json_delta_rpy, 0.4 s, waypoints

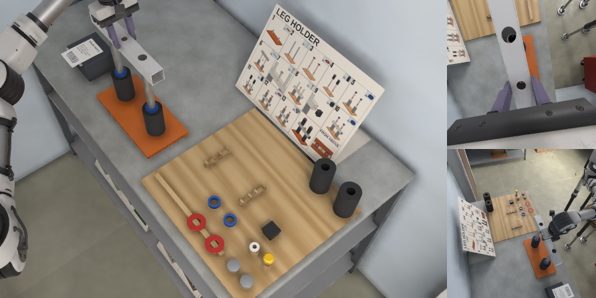R 777 311 1104, -1 -18 -98, -100 6 0, 38. Camera 324 -583 2039, 37 41 -83, 74 -67 0

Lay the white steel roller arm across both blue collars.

{"arm": {"position": {"x": -0.4, "y": -0.3, "z": -95.0}, "rotation": {"roll": 0.0, "pitch": 0.3, "yaw": 0.4}, "grip": 0.25}}
